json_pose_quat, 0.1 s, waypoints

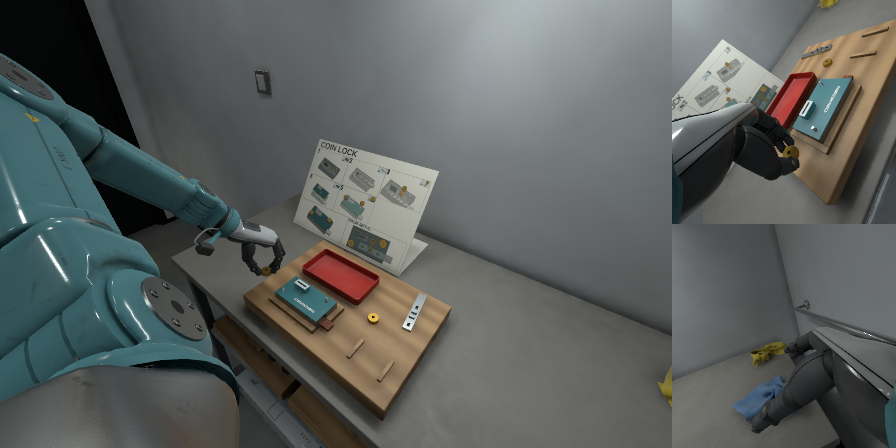R 425 -269 226, 36 77 -53, 92 -38 6, 96, tips 15 -12 123, 21 106 124, 4 106 125. L 284 582 107, 0 0 -100, -99 17 0, 17, tips 15 -31 124, 24 -63 125, 6 -63 125. Base. Head 55 34. Camera 124 72 570, 48 68 -55, 82 -58 0
{"right": {"position": [0.425, -0.269, 0.226], "rotation": [0.246, -0.718, -0.498, -0.419], "gripper": 0.096, "thumb": [0.015, -0.012, 0.123], "index": [0.021, 0.106, 0.124], "middle": [0.004, 0.106, 0.125]}, "left": {"position": [0.284, 0.582, 0.107], "rotation": [0.001, -0.644, 0.765, -0.001], "gripper": 0.017, "thumb": [0.015, -0.031, 0.124], "index": [0.024, -0.063, 0.125], "middle": [0.006, -0.063, 0.125]}, "base": [0.000, 0.000, 0.000], "head": [0.953, 0.588]}

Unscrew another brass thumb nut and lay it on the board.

{"left": {"position": [0.283, 0.588, 0.064], "rotation": [0.001, -0.683, 0.731, -0.001], "gripper": 0.003, "thumb": [0.015, -0.043, 0.120], "index": [0.023, -0.056, 0.123], "middle": [0.006, -0.057, 0.122]}, "base": [0.000, 0.000, -0.001], "head": [0.952, 0.588]}
